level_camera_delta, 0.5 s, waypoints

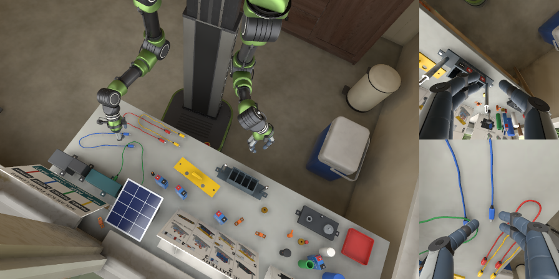R -322 1354 546, 7 100 3, -6 -3 100, 34, tips 0 -26 146, 12 25 147, -12 25 147. L 323 1234 438, 8 96 -25, 98 -3 17, 34, tips 0 26 146, 12 -25 147, -12 -25 147. Base. Camera 2175, 7 93 35, 100 -8 0

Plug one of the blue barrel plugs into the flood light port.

R498519505497524501500t500500500i500500500m500500500 L500500500500500500501t500500500i500500500m500500500 B500500500
